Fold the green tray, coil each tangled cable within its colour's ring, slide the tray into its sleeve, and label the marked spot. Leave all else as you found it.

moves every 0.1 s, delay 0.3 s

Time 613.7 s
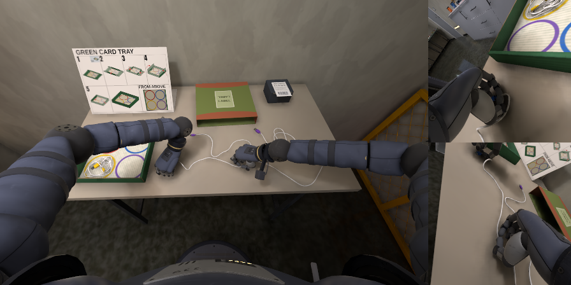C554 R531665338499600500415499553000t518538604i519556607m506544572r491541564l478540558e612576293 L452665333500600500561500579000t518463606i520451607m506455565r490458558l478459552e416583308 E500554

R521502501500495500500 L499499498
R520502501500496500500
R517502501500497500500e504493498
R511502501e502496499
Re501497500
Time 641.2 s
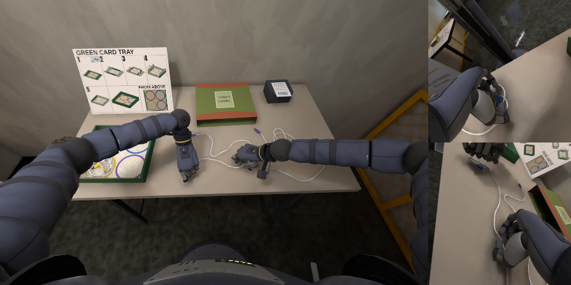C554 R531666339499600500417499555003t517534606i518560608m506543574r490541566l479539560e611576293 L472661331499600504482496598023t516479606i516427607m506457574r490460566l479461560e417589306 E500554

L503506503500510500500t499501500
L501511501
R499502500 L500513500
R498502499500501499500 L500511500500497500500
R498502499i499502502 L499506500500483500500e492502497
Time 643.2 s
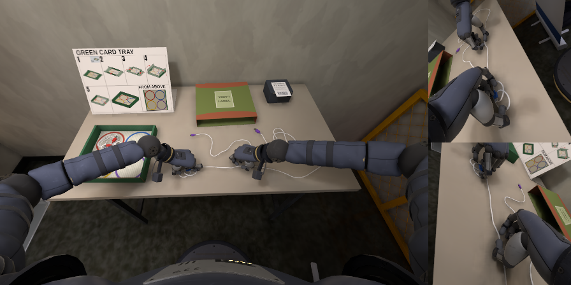C554 R528665339500600500418499558003t517534606i518560608m506543574r490541566l479539560e610578293 L473665331496600499403496476029t515484607i516422607m506457574r490460566l479461560e390594283 E500554

L497503499500466501500
L496503499499463501500
L496503499499458501500
L497504499500454501500
L497504499500454501500i499500500e530530484
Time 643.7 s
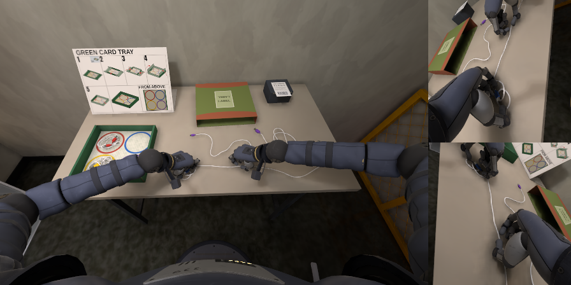C554 R527665339499600500419499558003t517534606i518560608m506543574r490541566l479539560e610579293 L473665331497600497430496429030t516484607i516422608m506457574r490460566l479461560e390601274 E500554

Ri499503501 L497502499499459501500e530524490
L498495499499476501500
L500488500500497501500
R498502500 L500485501500522500500
L499489501500542500500i500500499
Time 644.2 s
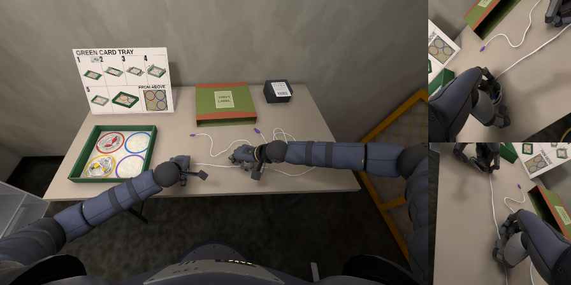C554 R527666338499600500419499558003t517534606i518560608m506543574r490541566l479539560e610579293 L472665330501600496503496400030t516484607i516422608m506457574r490460566l479461560e403617264 E500554

L498494501500551500500
Ri499502502 L498497501500550500500
L499499501499546499500
L501499501499541499500
L501499501500538499500
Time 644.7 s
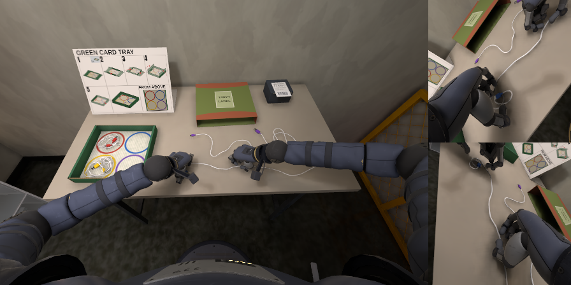C554 R527666338499600500419499558003t517534606i518560607m506543574r490541566l479539560e610579293 L472660330497600497448495415030t516484607i516422607m506457574r490460566l479461560e390603271 E500554

Ri499502502 L500500501500536499500
L500500501500535499500
L501500501500536500500
L501500500499540500500
L501500500499545500500
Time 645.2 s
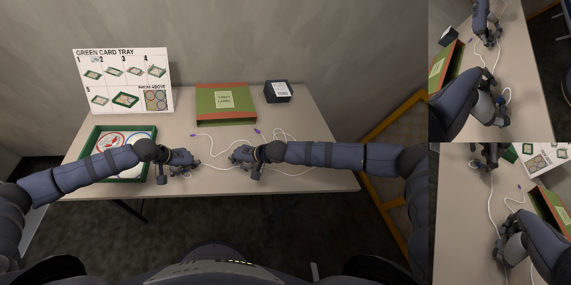C554 R527666338499600500419499558003t517534606i518560608m506543574r490541566l479539560e610579293 L472660330495600499407495465030t516484607i516422607m506457574r490460566l479461560e388594280 E500554

L501500500500549500500
L501500500500552500500
L501500500500554500500
L501501500500554500500e537494529
L501503499500548500500
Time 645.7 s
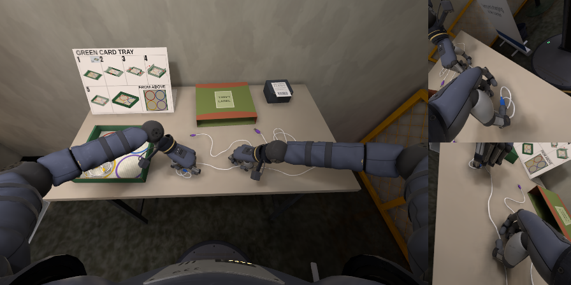C554 R527666338499600500419499558003t517534606i518560608m506543574r490541566l479539560e610579293 L473660330496600502412495548030t516484607i516422607m506457574r490460566l479461560e401592294 E500554

L500503500500539500500
L500502500500523501500
L500501500500509501500
hold
hold
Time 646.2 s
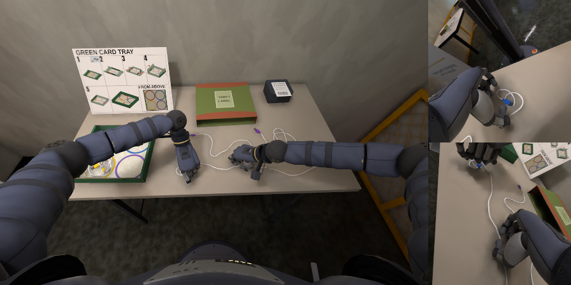C554 R527665338499600500419499558003t517534606i518560608m506543574r490541566l479539560e610579293 L473660330500600504473496596030t516484607i516422607m506457574r490460566l479461560e414590304 E500554

L498500501500486500500
L496500502500471500500
L494501502500462500500e471502484
L494502502500458500500e468502480
L494504502500458500500e469503477
